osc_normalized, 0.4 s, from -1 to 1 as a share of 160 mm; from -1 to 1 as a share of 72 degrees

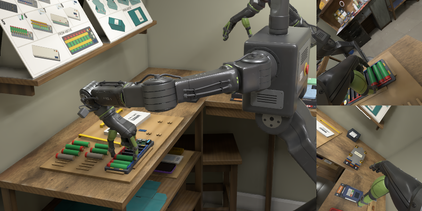R 267 -380 267, 0 0 -100, 100 0 0, 96, tips 15 -12 123, 21 106 124, 4 106 125, -13 107 122, -28 104 102. L 409 392 40, 0 0 -100, 100 9 0, 40, tips 15 -10 124, 15 -85 125, 7 -45 62, -10 -43 56, -22 -41 51. Base. Camera -307 1585 721, 41 -84 -35, -90 -43 -3

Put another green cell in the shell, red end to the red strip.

[0.000, 0.000, 0.000, 0.000, 0.000, 0.000, -1.00, 0.000, 0.000, 0.000, 0.000, 0.000, 0.000, 0.000, 0.000, 0.000, 0.000, 0.000, 0.000, 0.000, 0.000, 0.000, 0.000, 0.000, 0.000, 0.000, 0.000, 0.000, 0.02, -0.002, 0.090, 0.003, -0.004, -0.090, 0.003, 0.000, 0.000, 0.000, 0.001, 0.007, 0.002, 0.000, 0.000, 0.000, 0.000, 0.000, 0.000]
